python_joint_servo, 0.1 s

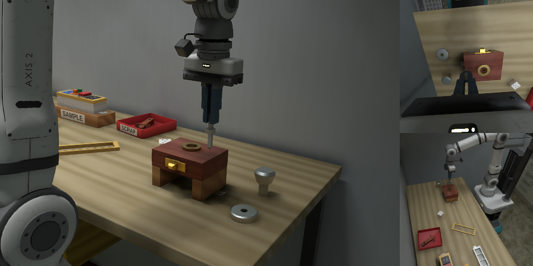R joints 8 0 113 0 67 -8, 450 -54 176, 1 0 -100, 0 100 0, 6. Torso joints 386. Camera -210 -453 393, 80 51 -31, 55 -83 4
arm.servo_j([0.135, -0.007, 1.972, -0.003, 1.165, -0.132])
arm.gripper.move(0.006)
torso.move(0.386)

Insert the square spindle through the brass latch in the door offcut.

arm.servo_j([0.028, 0.020, 1.946, 0.003, 1.164, -0.028])
arm.gripper.move(0.000)
